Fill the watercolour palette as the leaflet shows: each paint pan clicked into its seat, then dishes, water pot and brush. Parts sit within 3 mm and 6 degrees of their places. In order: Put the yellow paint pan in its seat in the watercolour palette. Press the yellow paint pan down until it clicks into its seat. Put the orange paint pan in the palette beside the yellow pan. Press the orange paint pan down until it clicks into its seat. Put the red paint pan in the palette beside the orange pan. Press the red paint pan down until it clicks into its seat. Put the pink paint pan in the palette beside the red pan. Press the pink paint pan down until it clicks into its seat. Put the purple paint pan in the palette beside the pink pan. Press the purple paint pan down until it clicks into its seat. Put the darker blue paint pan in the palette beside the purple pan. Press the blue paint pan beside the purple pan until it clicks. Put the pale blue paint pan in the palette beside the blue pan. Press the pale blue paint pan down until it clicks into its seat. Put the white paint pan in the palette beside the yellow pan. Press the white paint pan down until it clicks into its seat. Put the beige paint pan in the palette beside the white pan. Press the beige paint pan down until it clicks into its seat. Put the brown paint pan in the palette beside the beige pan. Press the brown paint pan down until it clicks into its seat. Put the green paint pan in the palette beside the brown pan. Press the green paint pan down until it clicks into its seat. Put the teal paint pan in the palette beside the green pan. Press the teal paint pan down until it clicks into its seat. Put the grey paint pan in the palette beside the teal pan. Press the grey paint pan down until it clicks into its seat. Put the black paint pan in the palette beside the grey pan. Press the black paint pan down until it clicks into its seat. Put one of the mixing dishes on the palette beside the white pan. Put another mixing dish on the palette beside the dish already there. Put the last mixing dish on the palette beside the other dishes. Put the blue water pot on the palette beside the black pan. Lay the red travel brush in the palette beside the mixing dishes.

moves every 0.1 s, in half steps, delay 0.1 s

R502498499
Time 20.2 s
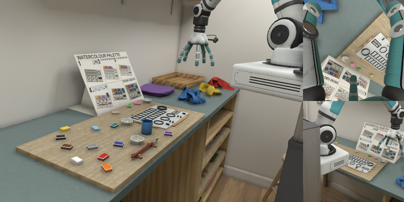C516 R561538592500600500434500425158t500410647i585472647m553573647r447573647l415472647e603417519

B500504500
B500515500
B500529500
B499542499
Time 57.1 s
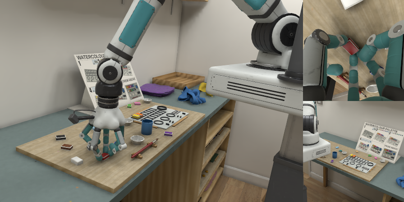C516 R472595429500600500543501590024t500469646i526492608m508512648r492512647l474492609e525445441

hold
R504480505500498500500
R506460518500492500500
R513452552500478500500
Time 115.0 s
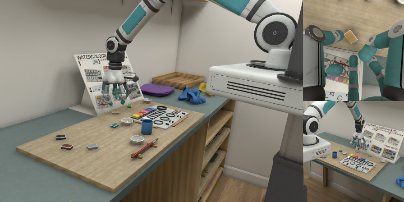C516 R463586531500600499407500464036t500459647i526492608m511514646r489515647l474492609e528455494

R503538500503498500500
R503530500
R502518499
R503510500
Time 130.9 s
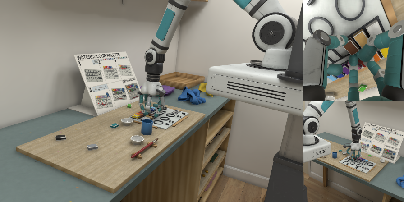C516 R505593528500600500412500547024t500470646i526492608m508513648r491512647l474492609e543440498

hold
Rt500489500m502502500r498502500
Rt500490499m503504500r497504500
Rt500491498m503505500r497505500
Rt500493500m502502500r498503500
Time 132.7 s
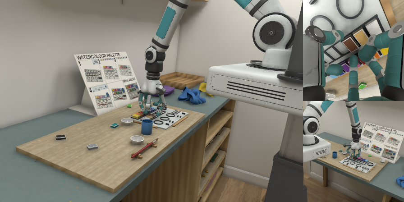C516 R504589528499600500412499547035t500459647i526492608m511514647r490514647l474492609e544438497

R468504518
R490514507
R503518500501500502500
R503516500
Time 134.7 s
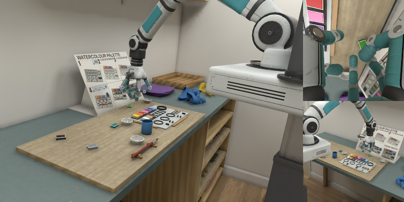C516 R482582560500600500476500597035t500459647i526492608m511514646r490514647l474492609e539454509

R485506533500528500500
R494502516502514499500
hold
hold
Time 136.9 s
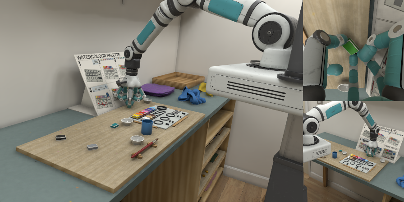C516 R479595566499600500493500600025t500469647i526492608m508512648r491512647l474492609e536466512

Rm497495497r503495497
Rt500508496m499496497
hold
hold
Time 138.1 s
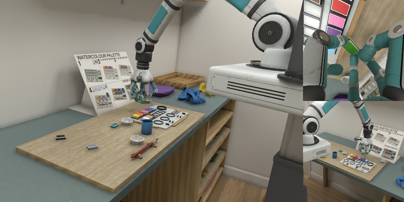C516 R496584547499600500439499580024t500470646i526492608m509513648r492513647l474492609e544442503

R561508431499440498500
R557516439500446500500
R541524458500462500500
R522528476499480498500
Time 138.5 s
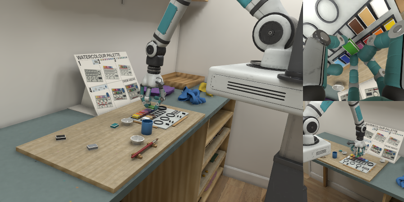C516 R507587534499600500414499551024t500470646i526492608m509513648r492513647l474492609e547437499

R509518491499492498500
hold
hold
hold
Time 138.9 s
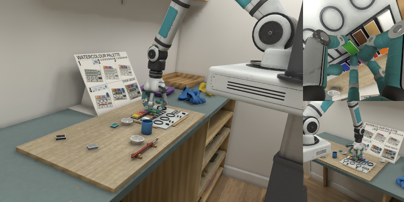C516 R508590533500600500412500547024t500470646i526492608m509513648r492513647l474492609e546438500

hold
R504504502500502500500
R504510502
R504510502500502500500
R501508502
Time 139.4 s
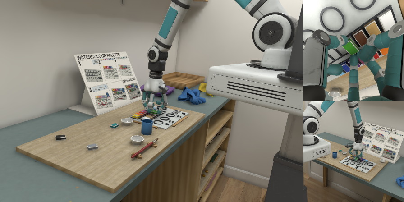C516 R508591533500600500412500548024t500470646i526492608m509513648r492513647l474492609e546439500

R503508500
R503506500
R503502500
R502500499
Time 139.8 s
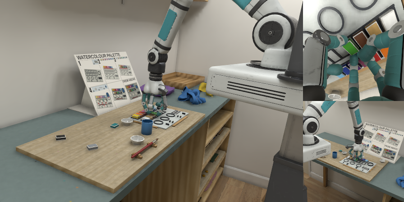C516 R508593534500600500413500549024t500470646i526492608m509513648r492513647l474492609e545441501

hold
hold
R503498500t500489500m502502500r498502500
Rt500490499m503504500r497504500
Rt500491498m503505500r497505500
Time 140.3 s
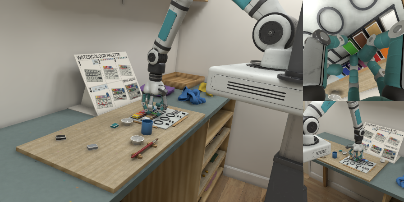C516 R508593534500600500413500549028t500465646i526492608m509513647r492513647l474492609e545441501

Rt500493500m501502500r498502500
Rt500498501
Rm500499500r500498500
Rt500502501m499498501
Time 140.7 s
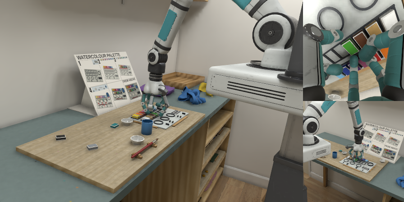C516 R508593534500600500413500549037t500458646i526492608m511515647r490516647l474492609e545441501

Rr501499500
Rm500499500
Rm500500499
Rr499500500
hold
R503496500
R503482500
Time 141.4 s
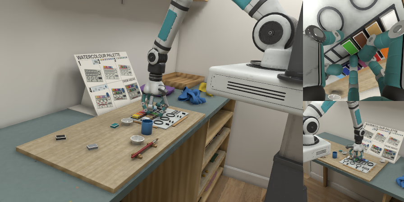C516 R508593534500600500413500549035t500459647i526492608m510514647r489514647l474492609e545441501

R498470501501500502500
R477474512503500508500
R458486523507498513500
R468502521504498509500
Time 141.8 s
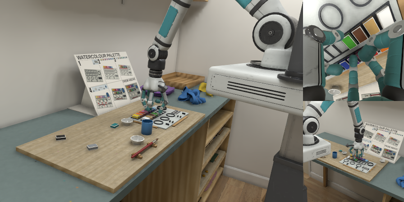C516 R504588535497600502413496549035t500459647i526492608m510514647r489514647l474492609e546438500

R490514507
R501518502
R503518498
R502518499
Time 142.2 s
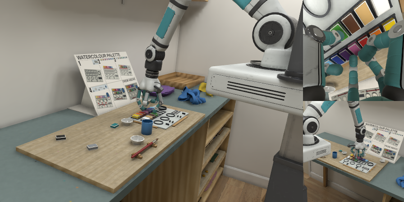C516 R501590537494600503412494548034t500460646i526492608m510514647r489514647l474492609e545440501

Rt500498502
Rt500496503
Rt500495504
R500508500t500495504
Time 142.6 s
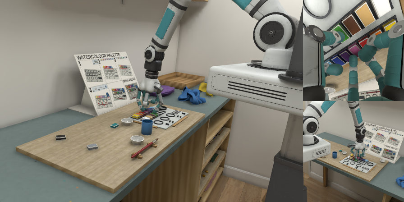C516 R502591537496600502412495548034t500461645i526492608m510514647r489514647l474492609e544441501

R500490497504496505500t500495504
R496470488504490505500t500494503
R481462467502470503500t500497500
R466464443502446499500t500502498
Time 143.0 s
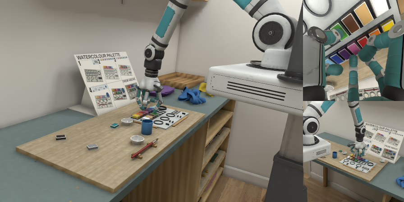C516 R501588536495600503411494545037t500456649i526492608m510514647r489514647l474492609e545439499

R456474433502434496500
R454482432502432496500t500503498
R455490431502432496500
R455492431500432497500
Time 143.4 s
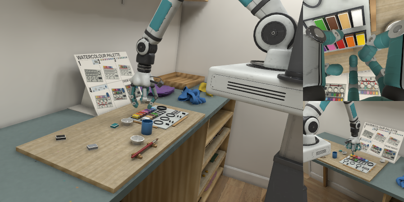C516 R490582521496600502400496495035t500459647i526492608m510514647r489514647l474492609e541435488

R455492431500434497500
R455496431500434497500
R455500431499432498500
R456502433499432498500
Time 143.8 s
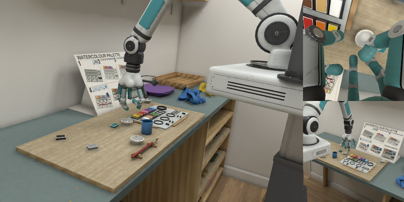C516 R480581506498600502416499446035t500459647i526492608m510514647r489514647l474492609e536436480

R458506434499434498500
R458508439499440498500
R471506452499454498500
R481502470499468498500
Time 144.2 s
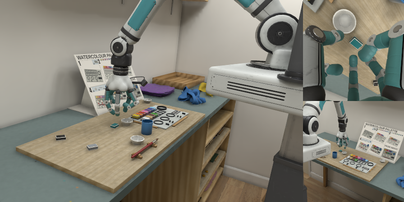C516 R470583492500600500449500414035t500459647i526492608m510514647r489514647l474492609e530440474

R492500486498484501500
hold
hold
hold
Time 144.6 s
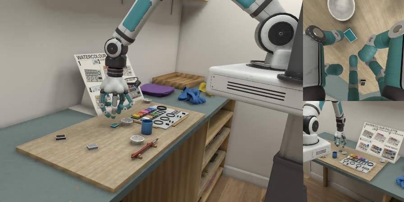C516 R468584489499600500459500409035t500459647i526492608m510514647r489514647l474492609e530440473

hold
R504498499
hold
hold
hold
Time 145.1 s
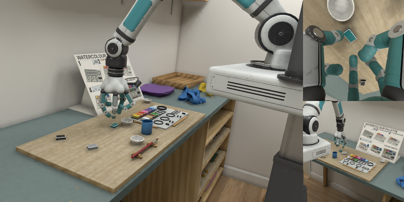C516 R469584489499600500458499409035t500459647i526492608m510514647r489514647l474492609e530440473

R501516502
R501534502502500499500
R503542500
R502538499
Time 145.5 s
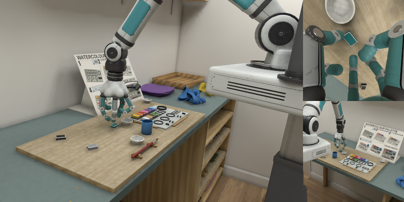C516 R469590489500600500458500409035t500459647i526492608m510514647r489514647l474492609e527444474

R502530499
R503520500
R503510500
hold
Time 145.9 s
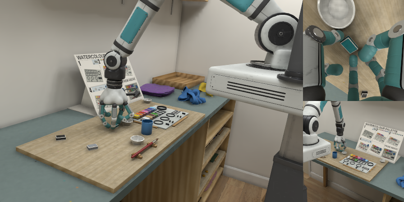C516 R469595489500600500458500409035t500459647i526492608m510514647r489514647l474492609e525448474

hold
Rt500510500m498497500r502497500
hold
hold
Rt500503500
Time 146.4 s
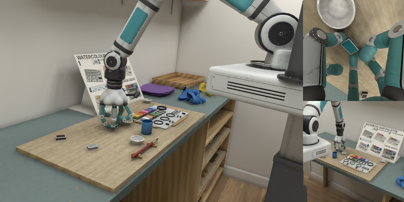C516 R468595489500600500458500409027t500467647i526492608m509512647r491513647l474492609e524448474

Rt500504499r502498499
Rt500506499m499498498r503497498
Rt500508498m498497498r504496498
Rt500508498m498496497
Rt500508497r503494497
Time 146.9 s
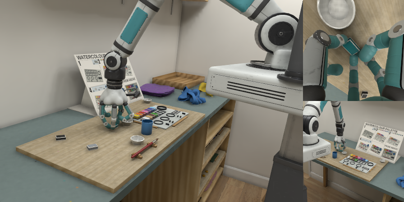C516 R468595489500600500458500409025t500469647i526492608m509513647r492513647l474492609e524448474

Rt500508496m497494497r502493496
hold
hold
R506474505500504500500
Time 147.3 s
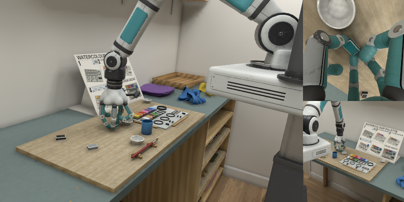C516 R468595489500600500458500409024t500470647i526492608m508512647r492512647l474492609e524448474

R514450512500512500500
R533444535500534500500
R552454559500554500500
R561470572500564500500
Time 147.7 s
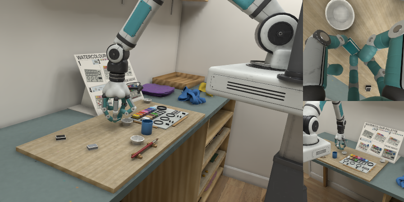C516 R473586495500600501443500418024t500469647i526492608m508512647r492512647l474492609e532439477

R563486573500568500500
R564496575500570500500
R565498574500570500500
R565498574500568500500
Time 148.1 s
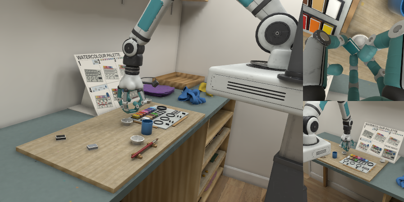C516 R486583511500600500410500457024t500469647i526492608m508512647r492512647l474492609e539436486

R565498574500568500500
R565500574502568499500
R565502574502568499500
R561508572500568500500
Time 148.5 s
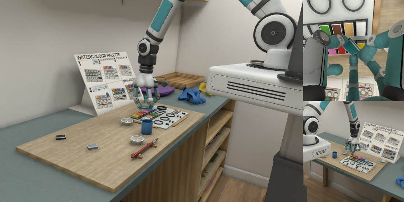C516 R500584527500600500400500508024t500469647i526492608m508512647r492512647l474492609e546435495

R558514567500562500500
R541524547502544499500
R525528524502524499500
R511520509
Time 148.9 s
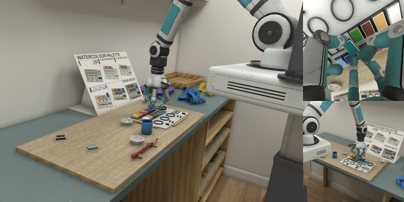C516 R510587538500600500410500544024t500469647i526492608m508512647r492512647l474492609e549437501

R504506502500502500500
hold
hold
hold
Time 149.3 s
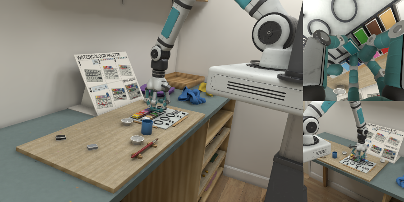C516 R511590540500600500412500548024t500469647i526492608m508512647r492512647l474492609e548439503

hold
R503506500
R504516499
R503516498
R502510499
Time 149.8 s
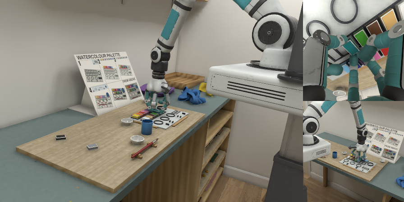C516 R512592539500600500412501548024t500469647i526492608m508512647r492512647l474492609e547441504

R500504500501502502500
hold
R503498500
hold
Rt500489500m502502500r498502500
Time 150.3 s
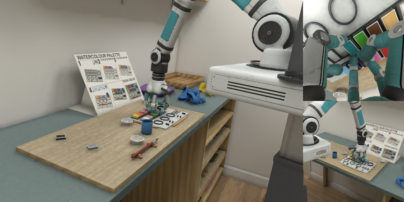C516 R511593540500600500413500549024t500469647i526492608m508512647r492512647l474492609e547441504

Rt500490499m503504500r497504500
Rt500491498m503505500r497505500
Rt500493500m502503500r499502500
Rt500498501m500500501
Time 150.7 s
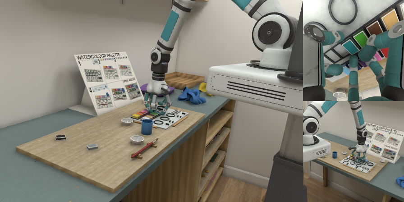C516 R511593540500600500413500549037t500458645i526492608m511515646r489515646l474492609e547441504

Rt500500501r501499501
Rt500502501m498497501
hold
Rt500501500
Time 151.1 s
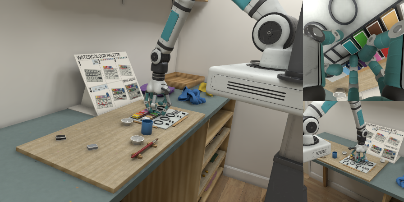C516 R511593540500600500413500549035t500458647i526492608m510514647r490515647l474492609e547441504

Rm500500499
Rm501501499
hold
hold
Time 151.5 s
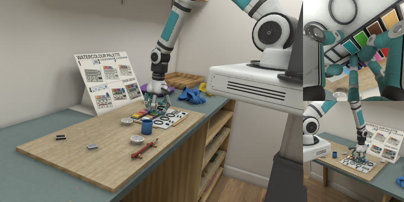C516 R511593540500600500413500549034t500459646i526492608m510513646r490514647l474492609e547441504

R502482499m501501500r499500499
R498470501
R477472512503498508500
R459486522507498513500
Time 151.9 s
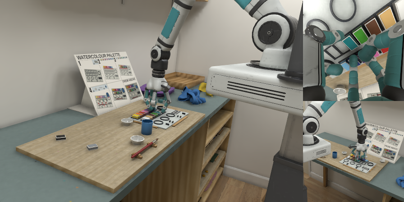C516 R510589540499600501412499548035t500459646i526492608m510514646r490514646l474492609e548439503

R468500518
R490514507
R503520500
R504518499
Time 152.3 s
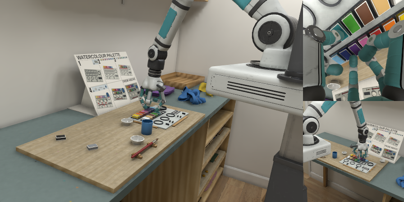C516 R505591543495600503412494548034t500460646i526492608m511514646r489514646l474492609e547441504

R503514500t500499501
Rt500498503
Rt500497504
Rt500496504
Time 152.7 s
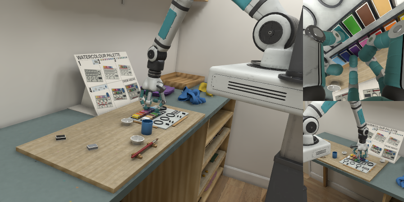C516 R505591543496600502412495548034t500461646i526492608m511514646r489514646l474492609e546442504

R500510500t500494504
R500494497t500493503
R496474488504496505500t500492501
R482462451502486503500t500495498
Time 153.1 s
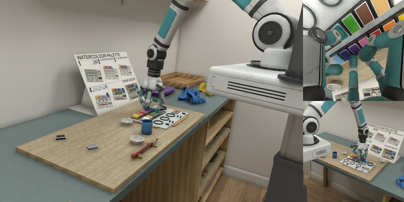C516 R504588542495600503412495547038t500455649i526492608m511514646r489514646l474492609e547440502

R465460414501474502500t500502497
R453474393502468499500t500504498
R448486387500466497500t500504499
R448492387500464497500t500503500
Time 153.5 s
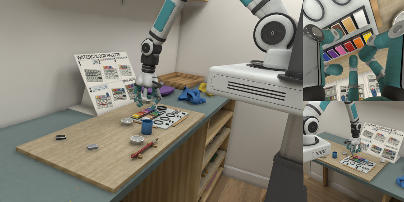C516 R494583521496600503404495526036t500457647i526492608m511514646r489514646l474492609e543434489

R448494387499464498500
R450494386499466498500
R450494386499466498500
R448494387499466498500
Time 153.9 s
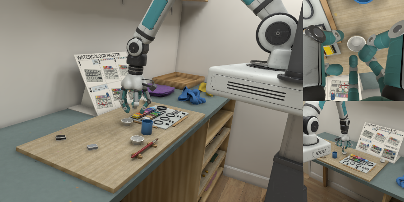C516 R483582496497600503400497500035t500459647i526492608m511514646r489514646l474492609e537433476

R448496387499466498500
R450498386499466498500
R450500386498466497500
R448502387496464498500
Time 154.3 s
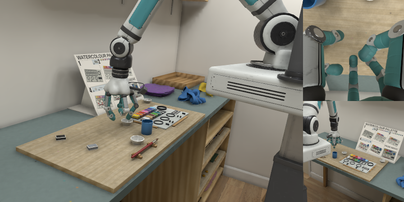C516 R471581471499600502403499474035t500459647i526492608m511514646r489514646l474492609e531436463

R449504389497464500500
R452504392497468500500
R456504401499470498500
R466504426499476498500
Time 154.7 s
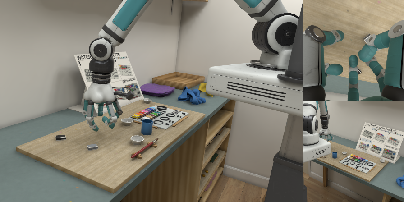C516 R460583448500600501413501451035t500459647i526492608m511514646r489514646l474492609e526442451

R479502451498484501500
R491500477
R500498493498498501500
hold
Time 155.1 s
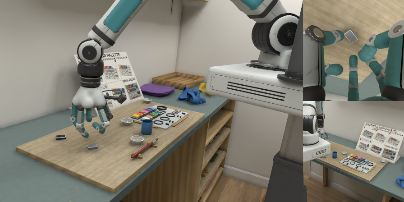C516 R456583441500600500417500445035t500459647i526492608m511514646r489514646l474492609e524445448

hold
R501516502
R501534502500502500500
R503542500
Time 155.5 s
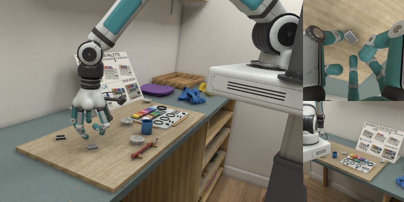C516 R456586441500600500417500445035t500459647i526492608m511514646r489514646l474492609e524445448

R502538499
R502530499
R503520500
R503508500
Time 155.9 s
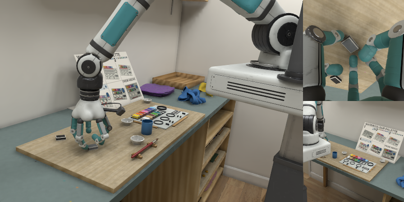C516 R456594441500600500416500446035t500459647i526492608m511514646r489514646l474492609e520451447

hold
R503498500
hold
Rt500510500m498497500r502497500
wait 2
